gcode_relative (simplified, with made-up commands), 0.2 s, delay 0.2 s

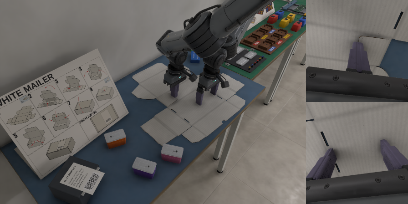R 178 -9 815, 0 0 -100, 71 71 0, 94. L 326 -10 825, -1 0 -100, 71 70 0, 0. Base. Camera 372 843 1563, 4 -73 -68, -100 -6 0

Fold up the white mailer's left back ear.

T1 G91 G1 X0.0 Y0.0 Z0.0 A0.0 B0.0 C0.0 S94.0
T2 G91 G1 X-6.3 Y14.4 Z32.1
